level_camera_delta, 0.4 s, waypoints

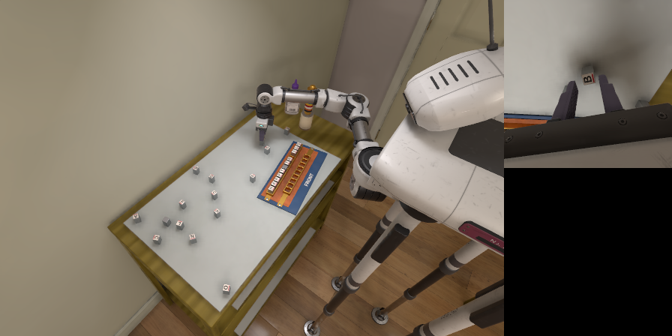R 58 897 960, 0 100 0, 20 0 98, 33. Base. Camera 967, 1 76 65, 100 -1 0

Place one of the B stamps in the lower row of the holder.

R501524501500500500500 B500500500
